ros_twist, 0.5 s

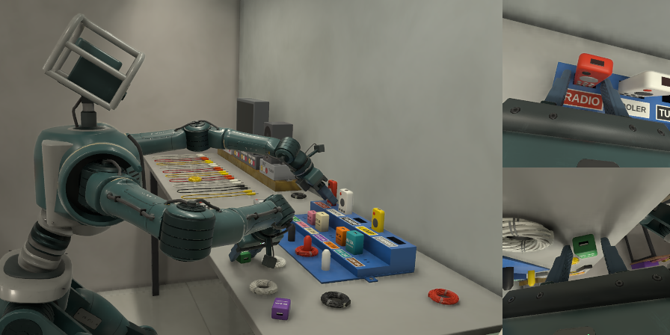R 380 -186 12, -15 69 -71, -98 -21 0, 46. L 724 25 82, 68 -1 -73, -1 -100 0, 48. Base. Camera 16 -1301 463, 32 93 -19, 95 -32 2

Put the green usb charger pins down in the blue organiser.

right_twist: {linear: {x: -0.001, y: 0.000, z: -0.001}, angular: {x: 0.00, y: 0.00, z: -0.01}}
right_gripper: {position: 0.004}
left_twist: {linear: {x: 0.000, y: 0.000, z: 0.000}, angular: {x: 0.00, y: 0.00, z: 0.00}}
left_gripper: {position: 0.071}
cmd_vel: {linear: {x: 0.000, y: 0.000}, angular: {z: 0.000}}
